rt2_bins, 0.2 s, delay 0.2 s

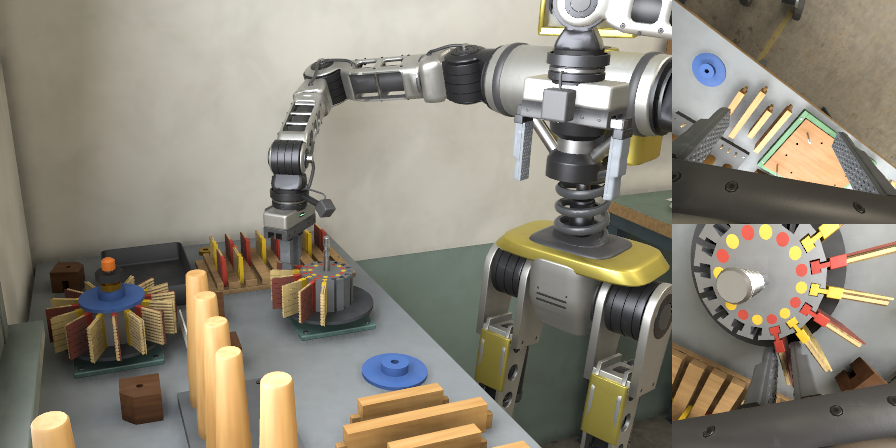R 380 -353 88, 0 0 -100, 93 36 0, 15. L 369 164 358, 0 0 -100, 0 100 0, 110. Base. Camera 1144 577 585, -65 -69 -32, -73 69 0

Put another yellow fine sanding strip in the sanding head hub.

0 128 121 143 128 129 122 220 128 128 128 128 128 128 0 128 128 128
